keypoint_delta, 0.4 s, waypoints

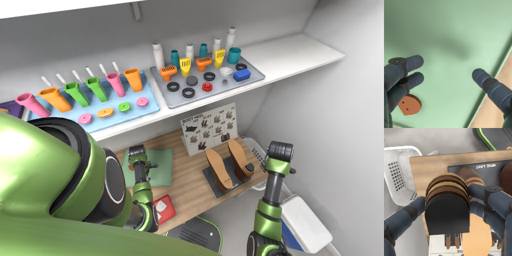R 401 727 281, 0 100 0, -90 0 -43, 46, tips 0 -32 145, 12 31 146, -12 32 146. L -283 945 318, -2 99 15, 18 16 -97, 58, tips 0 38 146, 12 -37 147, -12 -37 147. Base. Head 22 54. Camera 1828, 0 81 58, 100 0 0

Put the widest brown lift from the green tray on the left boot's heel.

R499500501487499494513499507t500515497i500487497m500486497 L363502579537492471472515456t500500500i500500500m500500500 B500500500 E499500
